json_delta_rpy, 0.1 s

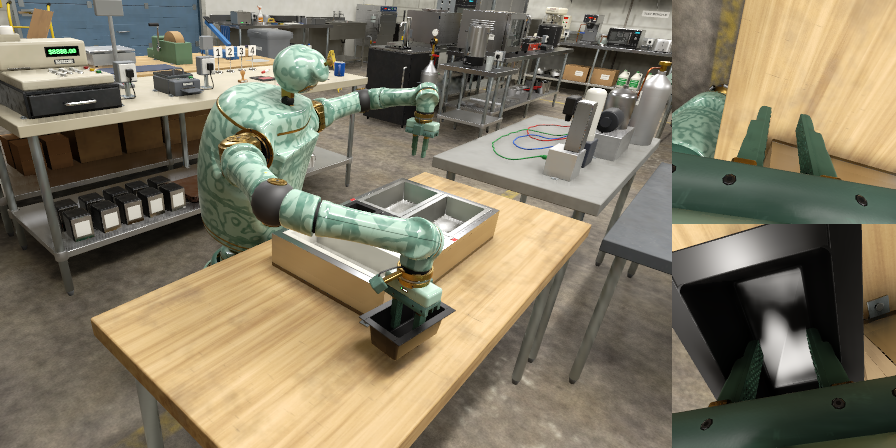R 620 -467 822, 0 0 -100, -86 52 -1, 45. L 493 426 918, 0 0 -100, 96 -29 0, 27. Base. Camera 680 -1233 1431, -25 86 -45, 95 31 6

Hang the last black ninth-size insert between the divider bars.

{"right": {"position": {"x": -1.7, "y": 10.7, "z": 19.0}, "grip": 0.45}}
